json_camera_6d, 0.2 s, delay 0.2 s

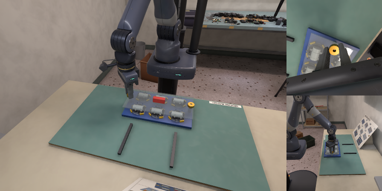R -59 -9 653, 3 78 63, -42 -56 71, 24. Base. Camera 476, -3 -77 -63
{"arm": {"position": [-0.059, -0.009, 0.653], "rotation": [-0.908, 0.285, -0.307, -0.418, -0.564, 0.713], "gripper": 0.024}, "base": [0.000, 0.000, 0.000]}

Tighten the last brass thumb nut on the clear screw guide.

{"arm": {"position": [-0.059, -0.009, 0.654], "rotation": [-0.899, -0.253, 0.357, 0.437, -0.575, 0.692], "gripper": 0.012}, "base": [0.000, 0.000, 0.000]}
